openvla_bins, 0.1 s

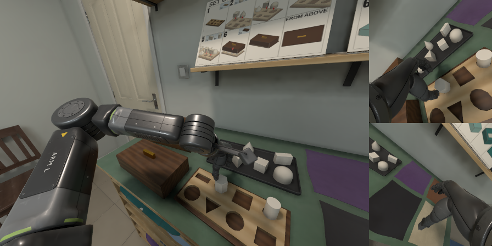R 476 79 63, 10 90 43, 56 -41 72, 96, tips 15 -12 123, 21 106 124, 4 106 125, -13 107 122, -28 104 102. L 126 157 418, 10 88 46, -64 41 -65, 57, tips 15 -11 124, 23 -83 125, 6 -83 125, -10 -41 66, -21 -39 59. Base. Head 34 17. Camera 429, -10 -90 -43

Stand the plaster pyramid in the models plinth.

128 128 128 128 128 128 255 128 128 128 128 128 128 128 128 128 128 128 128 128 128 128 130 124 137 128 130 129 151 128 128 128 128 128 128 128 128 128 128 128 128 128 128 128 128 128 128 128 128
